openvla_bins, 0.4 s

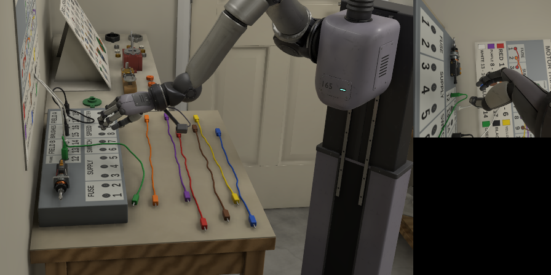R -226 -29 1609, -73 51 46, -59 -13 -80, 24, tips 13 21 105, 20 57 105, 5 58 106, -8 34 55. Base. Camera 1700, 5 -90 -42

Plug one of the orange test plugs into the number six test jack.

164 144 106 76 180 94 76 128 128 128 128 128 128 128 128 128 128 128 128 128 128 128
